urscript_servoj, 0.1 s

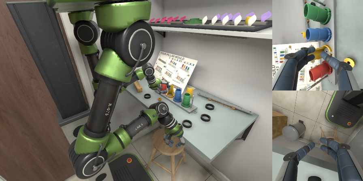R joints -8 -39 133 -41 -77 -104, 270 -270 861, 10 -3 -99, -46 89 -7, 13, tips 0 -16 146, 12 14 147, -12 14 147. L joints -26 -6 123 -2 -102 9, 507 43 969, 79 -22 -57, -55 15 -82, 13, tips 0 16 145, 12 -15 146, -12 -14 147. Torso joints 665. Base. Camera -102 -568 1484, 42 74 -52, 84 -53 -8
servoj([-0.1411, -0.6827, 2.3226, -0.7143, -1.3354, -1.8147]) # right
rq_move(229) # right
set_thumb([0.000, -0.016, 0.146]) # right
set_index([0.012, 0.014, 0.147]) # right
set_middle([-0.012, 0.014, 0.147]) # right
servoj([-0.4464, -0.1044, 2.1527, -0.0432, -1.7800, 0.1622]) # left
rq_move(229) # left
set_thumb([0.000, 0.016, 0.145]) # left
set_index([0.012, -0.015, 0.146]) # left
set_middle([-0.012, -0.014, 0.147]) # left
set_torso([0.665])
set_base([0.000, 0.000, 0.0000])

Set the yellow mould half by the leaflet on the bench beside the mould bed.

set_index([0.012, 0.014, 0.146]) # right
set_middle([-0.012, 0.014, 0.146]) # right
servoj([-0.4041, 0.1321, 2.0188, -0.1245, -1.9049, -0.2739]) # left
set_thumb([0.000, 0.015, 0.145]) # left
set_index([0.012, -0.014, 0.146]) # left
set_middle([-0.012, -0.015, 0.147]) # left
set_base([0.000, 0.000, 0.0002])
